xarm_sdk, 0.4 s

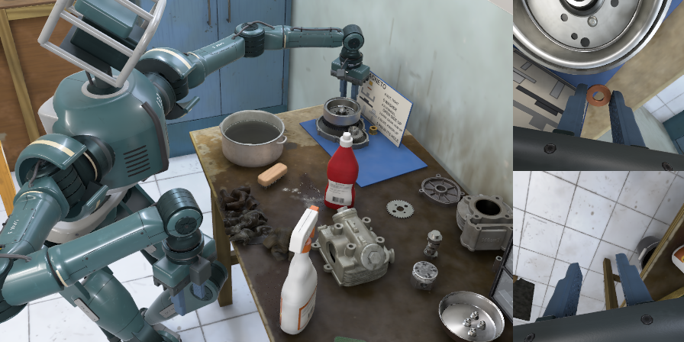R 388 -315 178, 1 0 -100, 25 97 0, 40. L 420 675 65, 3 7 -100, -95 30 -1, 26. Base. Camera 762 -902 1001, -30 73 -61, 92 38 0
right.set_servo_cartesian([388.3, -315.2, 177.7, 179.9, 0.6, 165.3])
right.set_gripper_position(307)
left.set_servo_cartesian([420.2, 675.4, 65.1, -179.7, 4.1, -107.2])
left.set_gripper_position(204)
base.move(0.0, 0.0, 0.0)

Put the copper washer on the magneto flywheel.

right.set_servo_cartesian([388.3, -315.2, 177.8, 179.9, 0.6, 165.3])
left.set_servo_cartesian([421.5, 650.8, 111.1, -179.7, 3.7, -113.4])
left.set_gripper_position(0)
base.move(-0.1, 0.1, 0.0)
